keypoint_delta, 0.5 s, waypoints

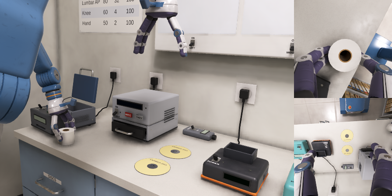R 37 26 733, 0 100 0, -81 0 59, 126, tips 0 -75 146, 12 74 147, -12 74 147. L -311 376 965, 29 95 -14, -21 -8 -97, 55, tips 0 39 145, 12 -34 146, -12 -32 146. Camera 409, 1 22 98, 100 -3 0

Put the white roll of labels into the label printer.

R500500499 L516417529516504529485500503t500470492i500527493m500524494
